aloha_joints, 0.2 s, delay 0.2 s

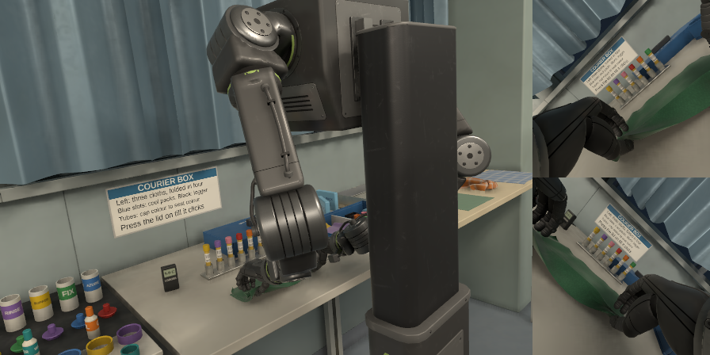R joints -33 17 -39 95 -93 -41 105, 250 -90 24, 44 0 -90, 90 0 44, 11, tips 13 28 104, 18 52 105, 3 53 105, -11 52 102, -23 52 92. L joints -32 15 -35 95 -93 -36 104, 271 94 25, 45 -1 -89, -89 1 -45, 13, tips 13 -26 105, 18 -52 105, 3 -52 105, -11 -52 102, -23 -54 92. Torso joints 913. Base. Camera -464 632 473, 76 -63 -19, -65 -75 -10
[-0.566, 0.255, -0.613, 1.662, -1.623, -0.626, 1.814, 0.17, 0.013, -0.026, 0.105, 0.018, -0.052, 0.105, 0.003, -0.052, 0.105, -0.011, -0.052, 0.102, -0.023, -0.054, 0.092, -0.576, 0.290, -0.685, 1.665, -1.617, -0.708, 1.835, 0.14, 0.013, 0.028, 0.104, 0.018, 0.052, 0.105, 0.003, 0.053, 0.105, -0.011, 0.052, 0.102, -0.023, 0.052, 0.092, 0.913, 0.000, 0.000, 0.000]

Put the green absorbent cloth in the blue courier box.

[-0.611, 0.263, -0.615, 1.691, -1.614, -0.634, 1.793, 0.26, 0.013, -0.023, 0.105, 0.018, -0.056, 0.105, 0.003, -0.056, 0.105, -0.011, -0.058, 0.102, -0.023, -0.058, 0.091, -0.609, 0.296, -0.687, 1.688, -1.609, -0.714, 1.817, 0.29, 0.013, 0.022, 0.104, 0.018, 0.057, 0.105, 0.003, 0.058, 0.105, -0.011, 0.057, 0.102, -0.023, 0.059, 0.092, 0.913, 0.000, 0.000, 0.000]
